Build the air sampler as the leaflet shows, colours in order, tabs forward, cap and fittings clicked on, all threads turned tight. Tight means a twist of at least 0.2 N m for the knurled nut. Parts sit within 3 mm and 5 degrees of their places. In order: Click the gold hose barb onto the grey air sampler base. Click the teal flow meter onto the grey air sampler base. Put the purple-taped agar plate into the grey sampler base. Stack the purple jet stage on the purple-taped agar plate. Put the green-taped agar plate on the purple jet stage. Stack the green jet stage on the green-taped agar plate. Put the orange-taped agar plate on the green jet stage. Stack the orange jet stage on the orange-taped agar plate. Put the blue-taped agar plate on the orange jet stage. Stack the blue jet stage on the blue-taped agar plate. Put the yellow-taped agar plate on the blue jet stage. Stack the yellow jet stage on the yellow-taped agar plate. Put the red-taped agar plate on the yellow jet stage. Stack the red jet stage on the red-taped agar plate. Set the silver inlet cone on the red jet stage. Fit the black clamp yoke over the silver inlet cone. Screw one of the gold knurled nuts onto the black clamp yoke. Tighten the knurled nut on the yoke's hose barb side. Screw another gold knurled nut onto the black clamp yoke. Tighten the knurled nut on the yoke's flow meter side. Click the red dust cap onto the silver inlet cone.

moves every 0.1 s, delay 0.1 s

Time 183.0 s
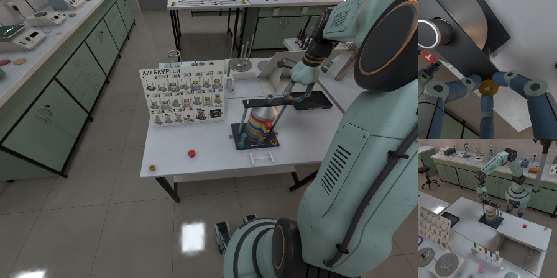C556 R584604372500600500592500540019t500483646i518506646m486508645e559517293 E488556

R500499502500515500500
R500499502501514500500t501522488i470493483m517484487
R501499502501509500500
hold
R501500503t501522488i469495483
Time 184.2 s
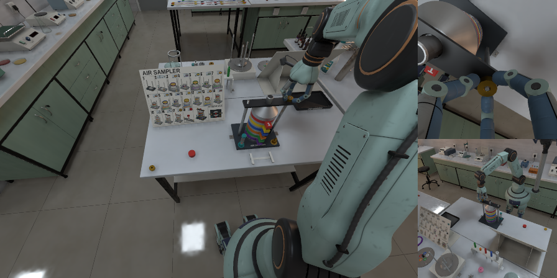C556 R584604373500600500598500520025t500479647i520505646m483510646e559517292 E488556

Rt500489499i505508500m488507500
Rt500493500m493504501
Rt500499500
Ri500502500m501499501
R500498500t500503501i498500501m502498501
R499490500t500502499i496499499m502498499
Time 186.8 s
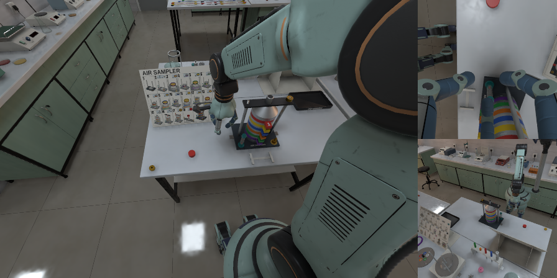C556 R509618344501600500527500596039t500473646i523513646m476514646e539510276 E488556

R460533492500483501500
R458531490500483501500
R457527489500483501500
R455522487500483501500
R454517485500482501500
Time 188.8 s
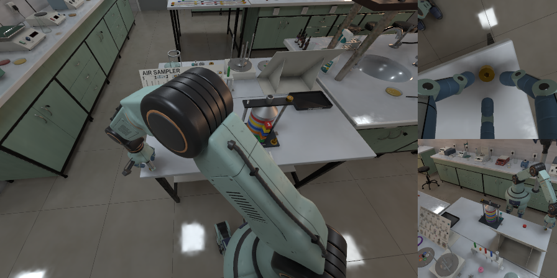C556 R432656322500600500430500572039t500473646i523513646m476514646e492539289 E488556

R501510499
R501518498t500505500i496498500m504498500
R500520499
R500517500m504498500
R500510500t500505500i496498500m504498500
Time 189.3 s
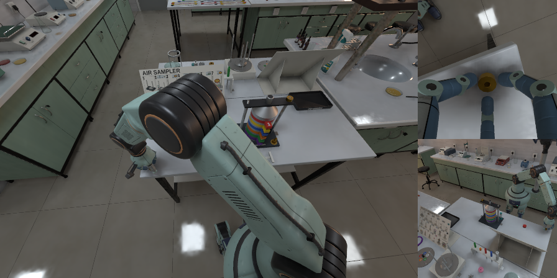C556 R432663321500600499430500572032t500477646i521512646m479512646e490542290 E488556

Rt500505500i496498500m504498500
Ri496498500m504498500
Rt500505500i496498500m504497500
Rt500501500i499499500m501499500
Rt500506497i492495496m508495496
R501499500t500512494i485491492m515491492
R502490501501499500500t500515492i481489489m519489489
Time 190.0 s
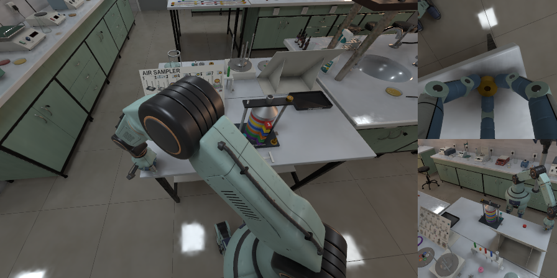C556 R432665321500600500430500572023t500481647i517510647m483510647e489543291 E488556

R505478502501497500500i483489490m517489490
R515468506500491500500
R526462511500485500500
R531462513500483500500
R532463514500482499500
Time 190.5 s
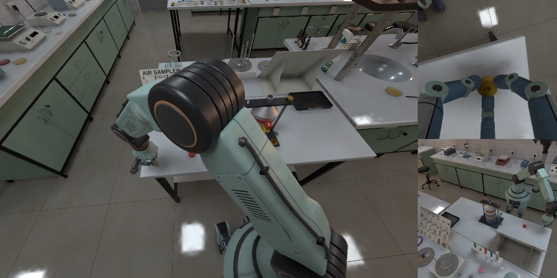C556 R439652324499600501421499562020t500482646i516509646m485510646e497534289 E488556

R532466514500481499500
R532469514500481499500
R532471514500482499500
R532473514500482499500
R532477514500481499500
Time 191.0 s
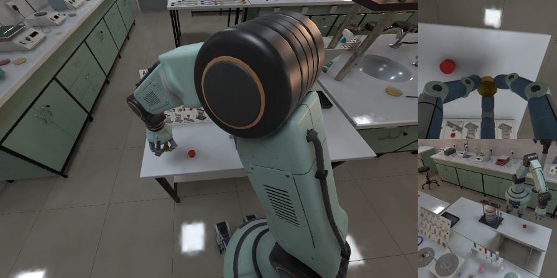C556 R457633332499600500405499531020t500482646i516509646m485510646e513522286 E488556

R532480514500481499500
R532482514500482499500
R532482514500482499500
R532482514501481500500
R532482514501481500500
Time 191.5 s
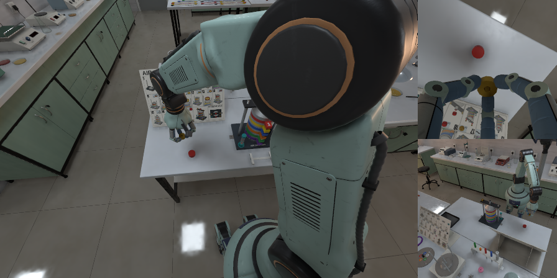C556 R474622339500600500400500496020t500482646i516509646m485510646e525516283 E488556

R532481514500481499500
R532479514500482499500
R531477514500482499500
R531475514501481499500
R532474514501481499500
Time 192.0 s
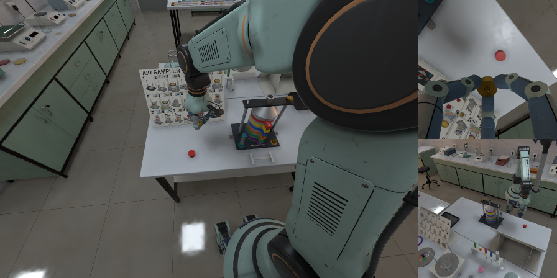C556 R492611347499600500408499461020t500482646i516509646m485510646e534512279 E488556

R533474514500481499500
R532476514500482499500
R532478514500482499500i484489490m516488490
R532481514500481500500
R531483514501481500500
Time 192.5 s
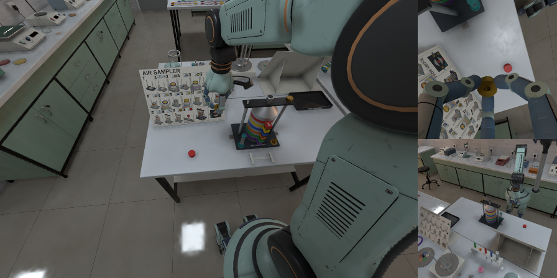C556 R510597355500600500428500431020t500482646i516509646m485510646e540510277 E488556

R531486514501481499500
R532488514500481499500
R532491514500482499500
R532494515500482499500
R530499514501482499500
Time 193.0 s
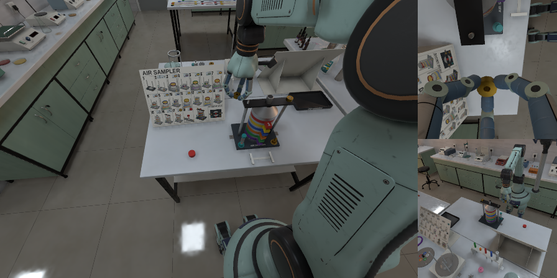C556 R526590362499600500454499411020t500482646i515509646m484509646e544510278 E488556

R528503512501483499500
R520508508500488500500
R512512505500493500500
R505508503
hold
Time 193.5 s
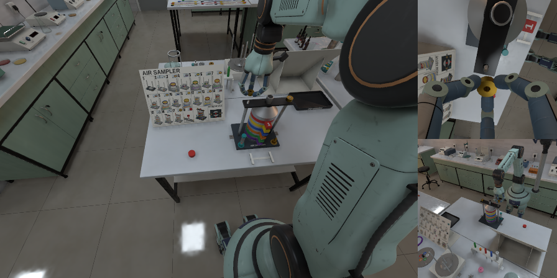C556 R540593368499600500481500402020t500482646i515509646m484509646e546512283 E488556

hold
R500510500i485488490m516488490
R500519501
R500518501
R500514500
